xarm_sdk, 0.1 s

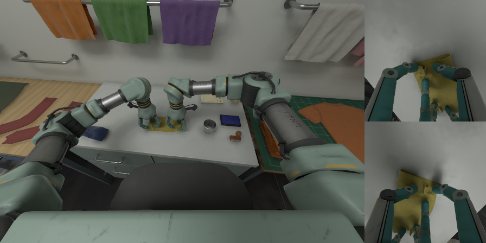R 494 24 439, 0 0 -100, -96 28 0, 35, tips 0 -25 146, 22 13 146, -22 12 146. L 501 170 439, -1 -1 -100, 98 17 -1, 34, tips 0 25 147, 22 -12 146, -22 -12 147. Base. Head 0 52. Camera 102 1 972, 62 0 -79, 0 -100 0
right.set_servo_cartesian([494.0, 24.3, 438.8, -180.0, -0.1, -106.3])
right.set_gripper_position(207)
right.move_thumb(0.0, -25.3, 146.5)
right.move_index(21.7, 13.0, 146.4)
right.move_middle(-22.0, 12.3, 146.3)
left.set_servo_cartesian([501.3, 169.8, 438.7, -179.4, 0.3, 100.1])
left.set_gripper_position(204)
left.move_thumb(0.0, 25.1, 146.5)
left.move_index(21.9, -12.5, 146.4)
left.move_middle(-21.6, -12.2, 146.6)
base.move(0.0, 0.0, 0.0)
head.move(-0.1, 51.7)

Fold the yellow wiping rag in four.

right.set_servo_cartesian([494.2, 24.1, 441.8, -180.0, -0.1, -106.3])
right.set_gripper_position(211)
right.move_thumb(0.0, -25.3, 146.4)
right.move_index(22.7, 13.2, 146.3)
right.move_middle(-22.1, 13.1, 146.3)
left.set_servo_cartesian([501.4, 170.2, 440.4, -179.4, 0.3, 100.1])
left.set_gripper_position(205)
left.move_thumb(0.0, 24.9, 146.5)
left.move_index(22.0, -12.4, 146.5)
left.move_middle(-22.6, -12.8, 146.8)
base.move(0.0, 0.2, 0.0)
